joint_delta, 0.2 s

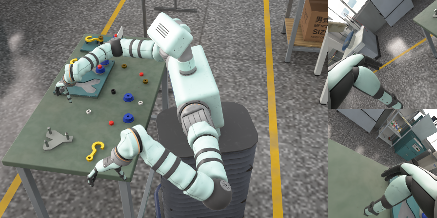R joints 77 52 -56 93 88 -124 139, 614 -236 906, 1 2 -100, 69 -72 0, 74, tips 12 -4 105, 18 83 105, 3 83 106. L joints -10 89 56 119 125 -107 61, 392 428 1088, 0 0 -100, -100 0 0, 81, tips 13 10 103, 18 -89 104, 3 -89 105. Torso joints 186. Base. Camera 289 1173 2022, -8 -75 -66, -99 12 -2

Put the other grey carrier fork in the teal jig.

R531418490453463523439500t500501500i500500500m500500500 L500499500500500500500500 B500500500
